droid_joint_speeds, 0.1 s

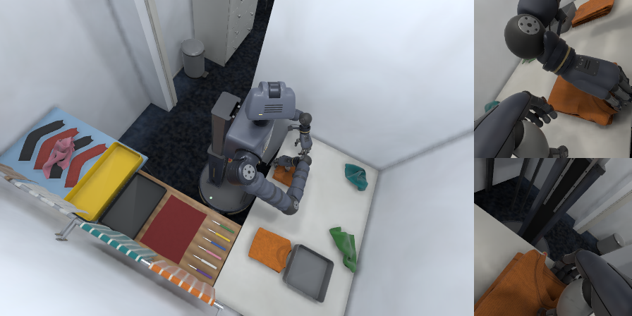R joints 58 1 -98 84 88 -80 -93, 297 80 799, 13 -1 -99, -99 7 -13, 55, tips 15 11 124, 21 81 125, 4 81 125, -12 81 121, -28 82 109. L joints -17 29 5 137 48 -83 -23, 340 212 894, 0 0 -100, -70 72 0, 46, tips 15 -16 124, 21 -77 125, 4 -77 125, -13 -77 122, -28 -80 109. Torso joints 748. Base. Camera 73 -525 2085, -5 39 -92, 91 40 12

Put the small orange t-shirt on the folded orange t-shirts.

[0.03, 0.00, -0.02, 0.04, -0.08, 0.03, 0.06, 0.52, 0.000, 0.013, 0.000, 0.000, -0.031, 0.000, 0.000, -0.026, 0.000, 0.000, -0.026, 0.000, 0.001, -0.042, 0.001, 0.00, 0.00, 0.00, 0.00, 0.00, 0.00, 0.00, 0.52, 0.000, 0.000, 0.000, 0.000, 0.000, 0.000, 0.000, 0.000, 0.000, 0.000, 0.000, 0.000, 0.000, 0.000, 0.000, 0.000, 0.000, 0.000, 0.00]
